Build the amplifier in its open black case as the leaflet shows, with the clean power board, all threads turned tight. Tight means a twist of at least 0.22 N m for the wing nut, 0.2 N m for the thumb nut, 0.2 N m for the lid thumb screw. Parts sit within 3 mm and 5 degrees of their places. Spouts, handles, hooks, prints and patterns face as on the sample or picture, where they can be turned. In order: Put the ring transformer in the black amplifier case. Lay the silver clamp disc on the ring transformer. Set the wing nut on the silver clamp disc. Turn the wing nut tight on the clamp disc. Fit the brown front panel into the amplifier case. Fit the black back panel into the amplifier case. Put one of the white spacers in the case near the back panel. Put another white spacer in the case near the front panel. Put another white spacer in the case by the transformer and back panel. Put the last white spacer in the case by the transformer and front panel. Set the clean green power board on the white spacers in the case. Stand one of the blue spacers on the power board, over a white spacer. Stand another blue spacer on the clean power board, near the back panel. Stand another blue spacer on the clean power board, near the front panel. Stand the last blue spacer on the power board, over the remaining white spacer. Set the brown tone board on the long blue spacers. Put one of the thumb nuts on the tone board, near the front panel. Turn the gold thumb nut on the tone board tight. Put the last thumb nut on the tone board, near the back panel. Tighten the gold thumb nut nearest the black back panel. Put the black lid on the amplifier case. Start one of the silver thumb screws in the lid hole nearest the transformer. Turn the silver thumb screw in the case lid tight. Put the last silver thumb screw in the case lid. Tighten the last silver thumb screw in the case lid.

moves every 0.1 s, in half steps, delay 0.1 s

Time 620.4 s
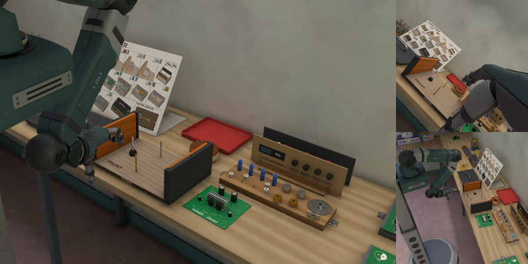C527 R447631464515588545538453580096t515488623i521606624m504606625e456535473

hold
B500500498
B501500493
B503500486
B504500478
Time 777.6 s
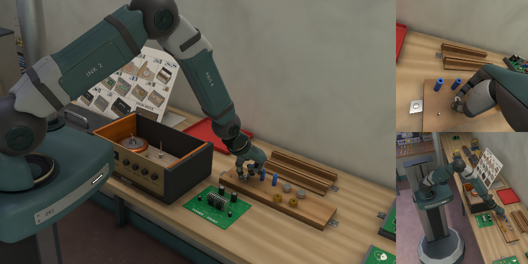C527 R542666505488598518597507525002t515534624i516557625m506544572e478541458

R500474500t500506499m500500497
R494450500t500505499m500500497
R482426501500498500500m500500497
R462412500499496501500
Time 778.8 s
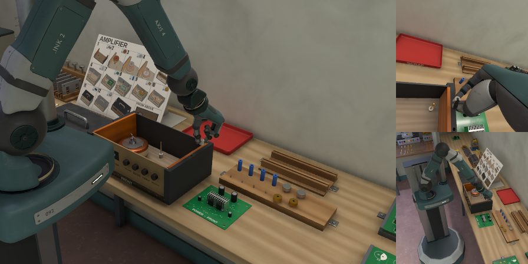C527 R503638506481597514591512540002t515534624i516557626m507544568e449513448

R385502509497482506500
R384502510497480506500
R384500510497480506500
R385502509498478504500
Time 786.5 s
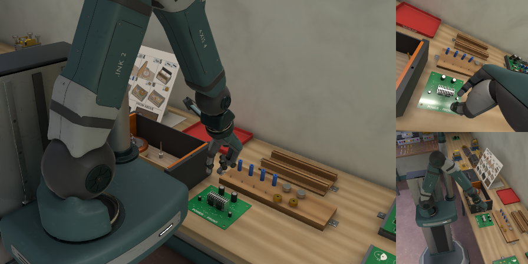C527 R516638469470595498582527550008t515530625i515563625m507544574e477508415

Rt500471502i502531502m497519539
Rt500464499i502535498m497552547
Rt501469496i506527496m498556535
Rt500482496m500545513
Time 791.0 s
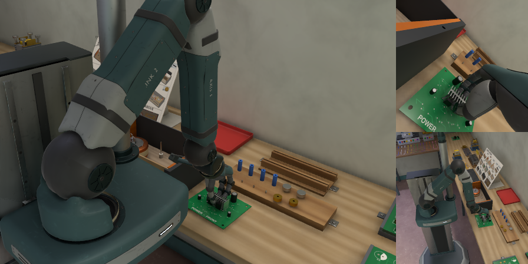C527 R520665478500600499561500579020t515530623i521564625m504564625e492525436

R500400500
R501388499
R513392493499504501500
R544416483499512501500
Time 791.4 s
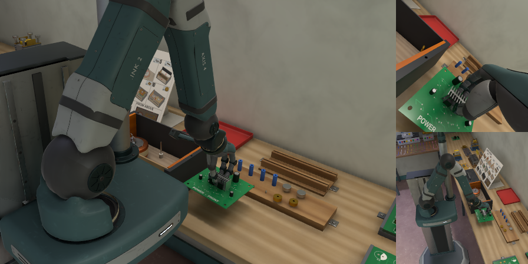C527 R521644478501600500562500579020t515529624i521564625m504564625e479511420

R576444473500520500500
R595474464500524500500
R596492460500524500500
R576500467499518499500
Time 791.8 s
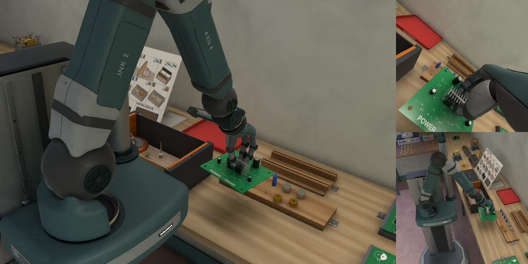C527 R536634472500600500573501569020t515529624i521563625m504564625e481510414

R552500479499510499500
R526500487
hold
hold
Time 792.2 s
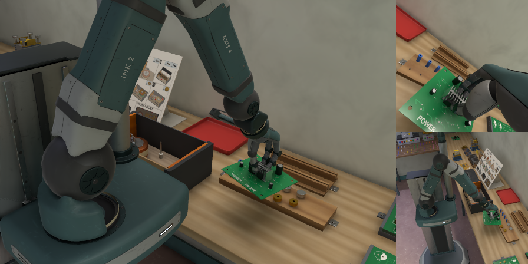C527 R545634468500600499577501564020t515529624i521564625m504564625e484511414

hold
B500500501
B498500511
B494500527
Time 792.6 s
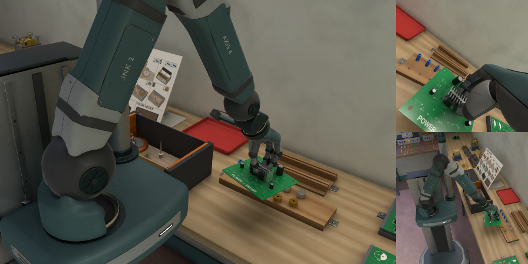C527 R544634469500600499576501565020t515529624i521564625m504564625e484511415

B490500544
R497498503t500513496i500493498m501494498 B488499557
R499498501 B486499565
B485499567
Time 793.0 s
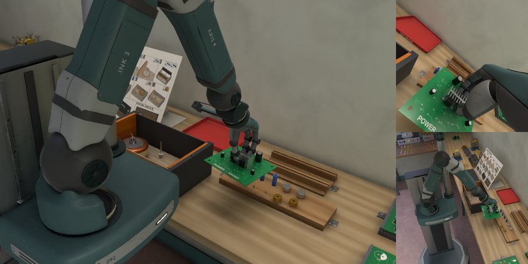C527 R528634487500600499565501576019t515529624i521564625m504564625e477511424

B486499562
B488499554
B491500541
B495500525
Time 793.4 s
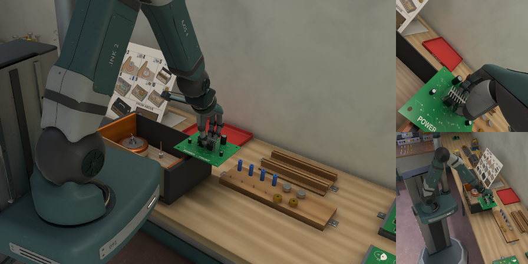C527 R509634503500600499552501585019t515530624i521564625m505564625e469511432

B496500508
R503500497 B488500496
B474500487
B459501481
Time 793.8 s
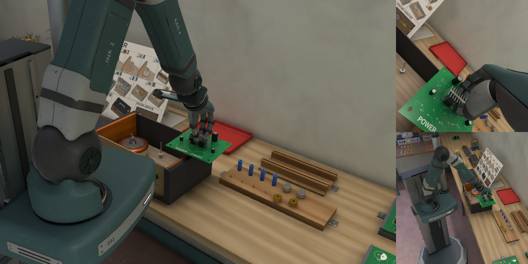C527 R504634505500600499552501586019t515530624i521564625m505564625e464511434

B448501477
R500498500 B443501476
B443501476
B448501477
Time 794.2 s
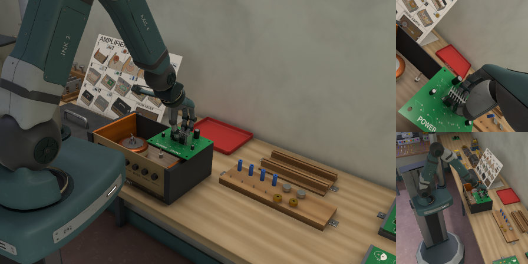C527 R489634509500600499558501582019t515530624i521564625m505564625e444511441

B458501481
R501498499t502513497m500494497 B471500487
B486500495
hold
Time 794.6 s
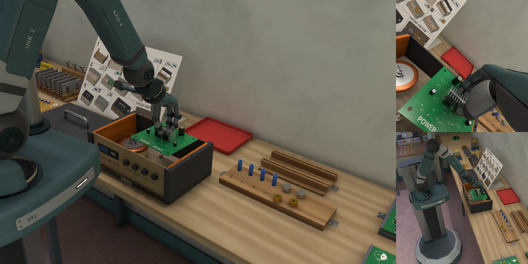C527 R480634511501600499561501579019t516529624i521564625m505563625e433511445

hold
hold
hold
hold
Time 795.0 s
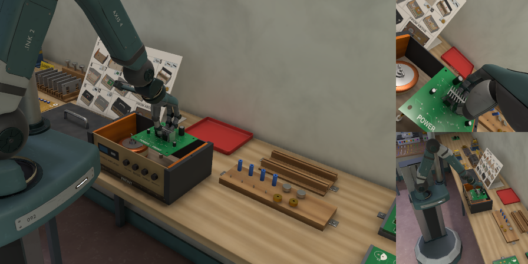C527 R480634511500600499561501579019t516529624i521564625m505563625e433511445

hold
R499508501499496499500
R497520503496492496500
R498536504497492497500
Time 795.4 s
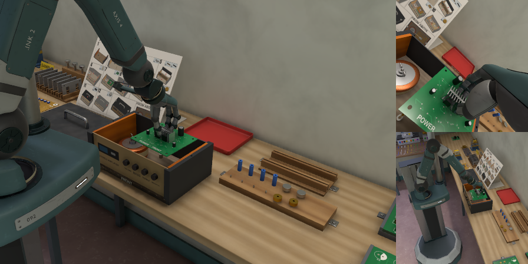C527 R480636511502600498558501581019t516529624i521564625m505563625e434511446

R500546503499496499500
R500542500
R500528500
R499514499t500513496
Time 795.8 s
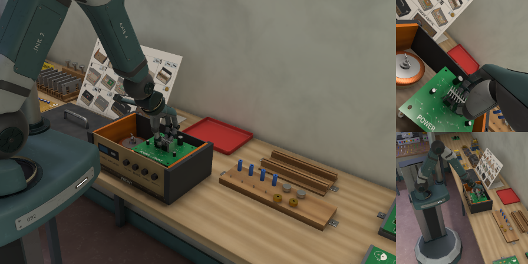C527 R480644512502600497557501582019t516529624i521564625m505563625e438516452

hold
hold
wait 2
R501506501499500501500
R503516500
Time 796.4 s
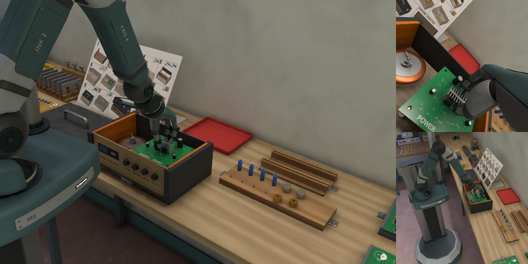C527 R480645512502600497557501582019t516529624i521564625m505563625e439516453

R503518500
R500518500
R499520499
R500524500
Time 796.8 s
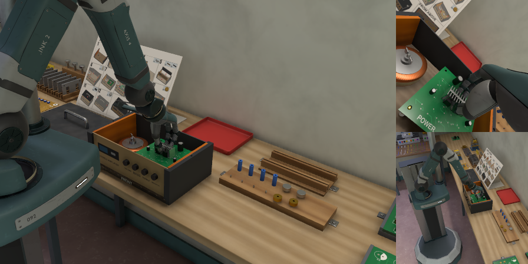C527 R480649512502600496557502582019t516529624i521564625m505563625e441519456

R500532500
R500538500
R499538499
R499532499
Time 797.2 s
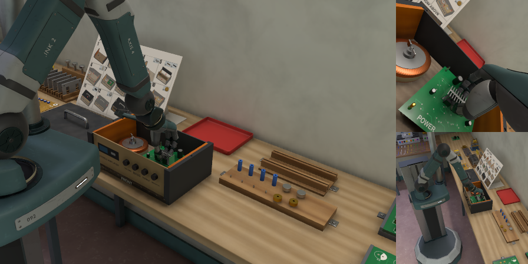C527 R480657512502600496557502582019t516529624i521564625m505563625e445524461

R500518500
hold
hold
hold
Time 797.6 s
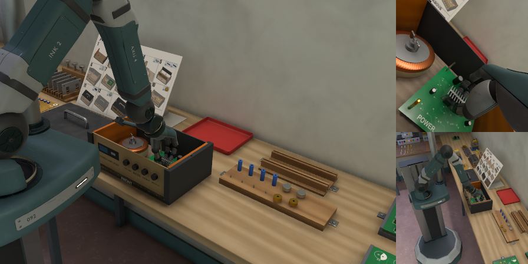C527 R480660512502600496557502582019t516529624i521564625m505563624e446525462

Rt499510497i500495499m500496498
Rt500503499i500498499m500498499
Rt500499500i500501500m500501500
Rt500497500i500503500m500503500
Rt500496500i500504500m500504500
hold
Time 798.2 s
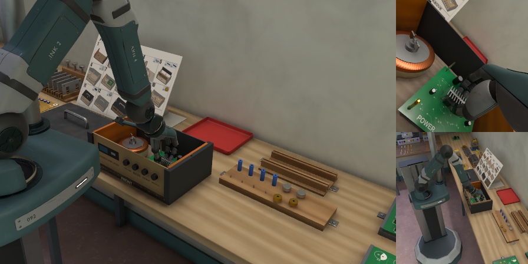C527 R480660512502600496557502582024t516527624i521566625m504565625e446525462

Rm500503500
Ri500502500m500502500
R500496497i500502501m500502501
R500478497
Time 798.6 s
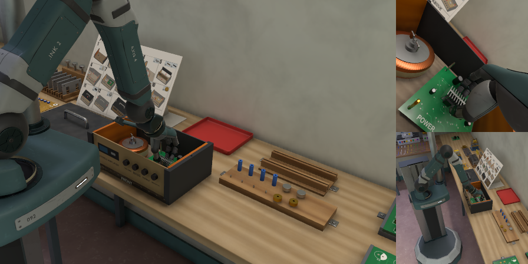C527 R480660512502600496557502582030t515524624i521569625m504569625e446525462

R500452500t500499500
R500422500m500501500
R500408500
R500422500
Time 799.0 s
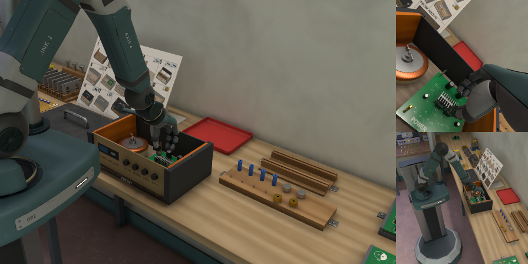C527 R480645512502600496557502582032t515524624i522570626m504570625e439516453

R500446500
R500474500
R500492500
hold
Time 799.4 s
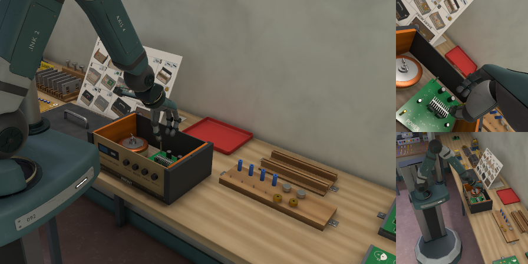C527 R480638512502600496557502582032t515524624i522570626m504571625e435513448

hold
Rt500499501i500502500m500499500
Rt500491502i499511502m500490494
Rt500479502i497523501m500480479
Rt500470499i495527499m501475460
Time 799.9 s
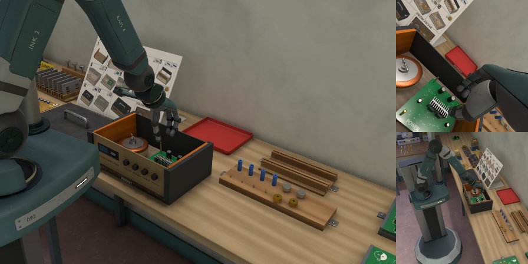C527 R480638512502600496557502582040t515515626i521581627m504560618e435513448

Rt500472497i495525496m502483458
Rm501494474
Rm501498490
Rm500500495
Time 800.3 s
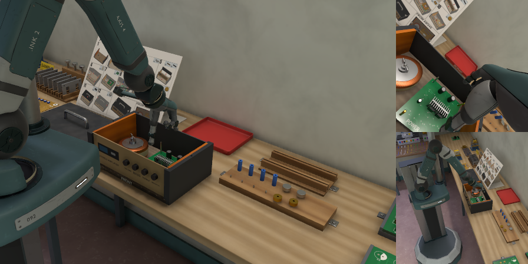C527 R480638512502600496557502582071t515488623i516605624m506544579e435513448

hold
hold
R520494501500504500500t500516502i499482502
R544490503503510500500
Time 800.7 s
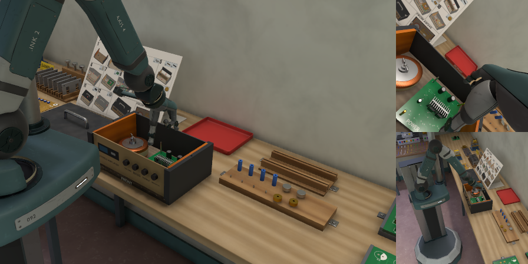C527 R482638512502600496558502582068t515490624i515602624m506544575e436513448

R573494505504516499500t500515501i500484501
R595498508507520499500t500509500i500489500
R607500509507520499500t500509499i500489500
R610500507507520499500t500511500i500488500
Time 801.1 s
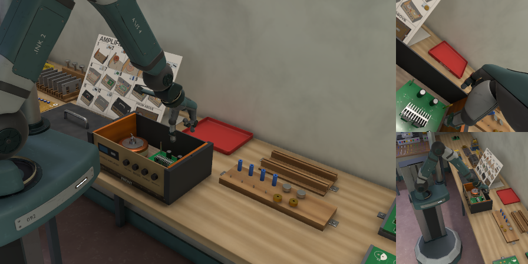C527 R500637514502600500568499573041t515507625i515582626m506544575e443517450

R610500507507520499500t500511500i500488500
R610500507509518497500t500510500i500488500
R612502505507518496500t500509500i500488500
R606508505507516496500t500509500i500494500
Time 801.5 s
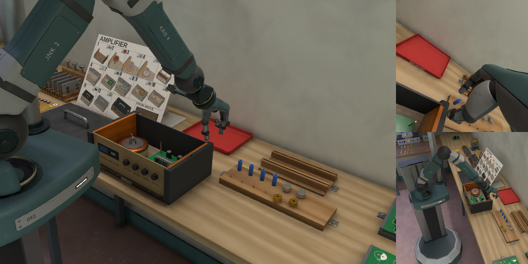C527 R523637516503600504578495563022t515520625i515568626m506544575e454524452

R588534503506514497500t500510500i500495500
R565560502506510497500t500502499i500495499m500500499
R538560500t500506498i501490498m500500498
R518544499t500502499i500497499m501500500
